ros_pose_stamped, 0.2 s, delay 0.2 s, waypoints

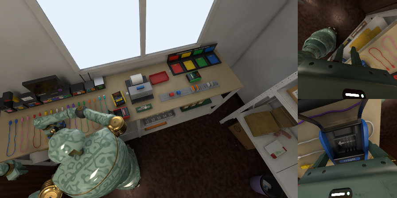R 536 100 852, -1 1 -100, -84 55 1, 109. L 373 349 997, -1 0 -100, 100 -3 -1, 23. Base. Camera -213 -159 2043, 28 -36 -89, -75 -66 3
right_pose: {position: {x: 0.5364, y: 0.0998, z: 0.8518}, orientation: {x: 0.476, y: -0.879, z: -0.006, w: 0.003}}
right_gripper: {position: 0.1086}
left_pose: {position: {x: 0.3726, y: 0.3487, z: 0.9970}, orientation: {x: -0.719, y: -0.695, z: 0.003, w: 0.003}}
left_gripper: {position: 0.0227}
base: {forward: 0.0000, left: 0.0000, turn_left: 0.000}

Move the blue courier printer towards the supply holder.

right_pose: {position: {x: 0.5365, y: 0.0998, z: 0.8521}, orientation: {x: 0.476, y: -0.880, z: -0.006, w: 0.002}}
right_gripper: {position: 0.0976}
left_pose: {position: {x: 0.3724, y: 0.3484, z: 0.9972}, orientation: {x: -0.716, y: -0.698, z: 0.005, w: 0.001}}
base: {forward: 0.0002, left: 0.0006, turn_left: 0.001}
